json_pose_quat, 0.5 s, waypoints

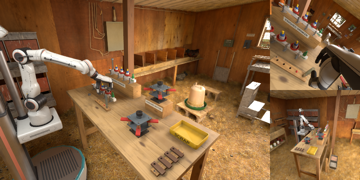R 534 -254 1020, 5 1 -100, 100 2 5, 19, tips 24 38 155, 24 96 157, 9 62 106, -14 57 94, -30 55 85. Base. Camera 76 -1236 1522, 56 72 -41, 79 -61 0
{"arm": {"position": [0.534, -0.254, 1.020], "rotation": [0.013, 0.698, 0.716, 0.020], "gripper": 0.019, "thumb": [0.024, 0.038, 0.155], "index": [0.024, 0.096, 0.157], "middle": [0.009, 0.062, 0.106], "ring": [-0.014, 0.057, 0.094], "little": [-0.030, 0.055, 0.085]}, "base": [0.000, 0.000, 0.000]}

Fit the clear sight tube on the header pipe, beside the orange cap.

{"arm": {"position": [0.533, -0.263, 1.017], "rotation": [0.016, 0.700, 0.714, 0.014], "index": [0.024, 0.095, 0.156], "middle": [0.009, 0.062, 0.105], "ring": [-0.014, 0.057, 0.093]}}
